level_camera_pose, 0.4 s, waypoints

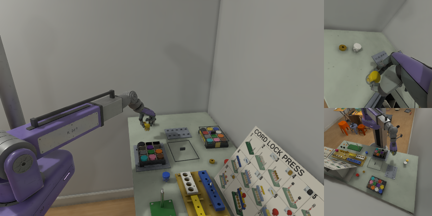R -77 640 1118, 0 100 0, 84 0 55, 28, tips 15 23 122, 23 66 123, 5 66 123, -8 29 71, -16 30 62. Base. Camera 1539, 1 43 90, 100 -1 0
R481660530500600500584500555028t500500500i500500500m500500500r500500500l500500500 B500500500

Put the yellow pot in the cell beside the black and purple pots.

R484660509500600500565500576013t502521493i498488497m500490496r500499495l500500497
